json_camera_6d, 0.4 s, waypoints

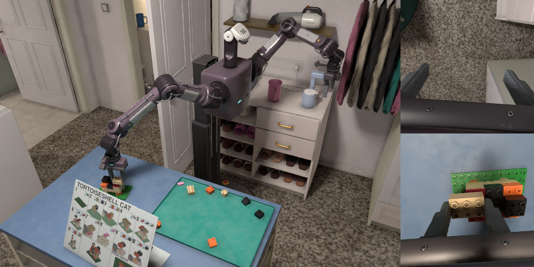R -393 216 1618, 4 82 57, -98 -9 20, 46. L 714 -238 1888, 3 82 57, 57 -48 67, 110. Base. Camera 2036, -3 -82 -57
{"right": {"position": [-0.393, 0.216, 1.618], "rotation": [-0.213, 0.560, -0.801, -0.976, -0.093, 0.195], "gripper": 0.046}, "left": {"position": [0.714, -0.238, 1.888], "rotation": [-0.822, -0.306, 0.481, 0.569, -0.478, 0.669], "gripper": 0.110}, "base": [0.000, 0.000, 0.000]}

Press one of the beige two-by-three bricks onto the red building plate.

{"right": {"position": [-0.397, 0.219, 1.621], "rotation": [-0.207, 0.561, -0.802, -0.978, -0.092, 0.188], "gripper": 0.037}, "left": {"position": [0.715, -0.238, 1.888], "rotation": [-0.822, -0.306, 0.481, 0.569, -0.479, 0.668], "gripper": 0.110}, "base": [0.000, 0.000, 0.000]}
